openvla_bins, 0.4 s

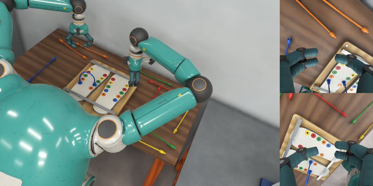R -38 -59 1104, -15 65 75, 16 76 -63, 32, tips 0 -25 130, 12 24 131, -12 24 131. L -311 -242 1275, -15 64 76, 99 7 14, 32, tips 0 26 130, 12 -24 131, -12 -24 131. Base. Camera 1752, 15 -63 -76

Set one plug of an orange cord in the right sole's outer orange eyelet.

128 128 128 128 128 128 64 128 128 128 128 128 128 128 128 128 73 89 173 138 87 80 66 128 128 128 128 128 128 128 128 128 128 128 128
